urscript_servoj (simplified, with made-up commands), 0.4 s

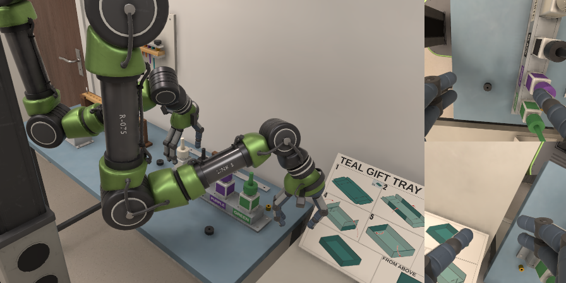R joints 31 -10 123 -19 -77 -151, 374 -436 202, 0 0 -100, -48 88 0, 51, tips 0 -35 146, 12 33 146, -12 34 146. L joints -53 -1 120 -32 -92 -135, 364 -60 243, 1 0 -100, 100 2 1, 89, tips 0 54 145, 12 -53 147, -12 -53 147. Torso joints 816. Base. Camera -266 -710 804, 65 57 -50, 67 -74 3
right: servoj([0.5335, -0.1805, 2.1387, -0.3394, -1.3477, -2.6386])
right: rq_move(151)
right: set_thumb([0.000, -0.035, 0.146])
right: set_index([0.012, 0.033, 0.146])
right: set_middle([-0.012, 0.034, 0.146])
left: servoj([-0.9262, -0.0101, 2.0899, -0.5504, -1.6080, -2.3548])
left: rq_move(74)
left: set_thumb([0.000, 0.054, 0.145])
left: set_index([0.012, -0.053, 0.147])
left: set_middle([-0.012, -0.053, 0.147])
set_torso([0.816])
set_base([0.000, 0.000, 0.0000])

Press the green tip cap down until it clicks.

right: servoj([0.5323, -0.1802, 2.1379, -0.3406, -1.3474, -2.6376])
right: set_index([0.012, 0.034, 0.146])
left: servoj([-0.9217, -0.0424, 2.1154, -0.5369, -1.6028, -2.3632])
left: set_index([0.012, -0.053, 0.146])
left: set_middle([-0.012, -0.054, 0.146])
set_base([0.000, 0.000, 0.0001])
